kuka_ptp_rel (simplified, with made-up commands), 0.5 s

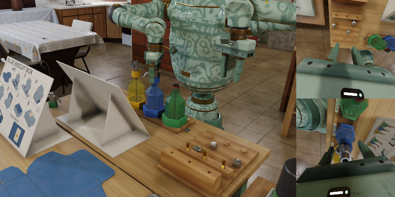R joints 98 8 -96 104 120 -101 3, 385 32 192, 1 0 -100, 83 56 1, 75. L joints 142 81 -123 116 141 -119 74, 391 410 306, 1 -1 -100, 0 -100 1, 39. Torso joints 313. Base. Camera 1096 867 590, -57 -71 -42, -78 63 1

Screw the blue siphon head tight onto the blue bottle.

R: PTP_REL {A1 0.08, A2 0.37, A3 -0.12, A4 0.90, A5 -0.11, A6 0.13, A7 0.48}
